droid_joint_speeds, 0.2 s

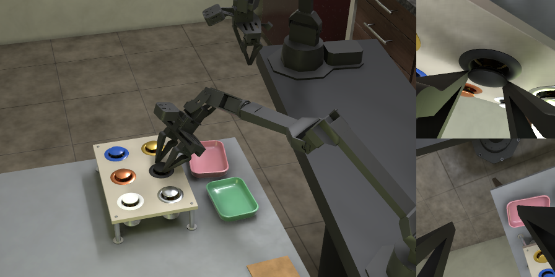R joints 51 9 78 -1 93 50, 316 -155 257, 0 -1 -100, -2 100 -1, 66. L joints 50 57 38 -42 73 79, 563 71 96, 63 24 -74, -36 93 -1, 37. Camera 671 1409 1131, -13 -80 -58, -99 15 1

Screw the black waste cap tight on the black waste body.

[0.00, 0.00, 0.00, 0.00, 0.00, 0.00, 0.00, -0.21, -0.14, 0.00, 0.79, -0.13, -0.98, 0.59]
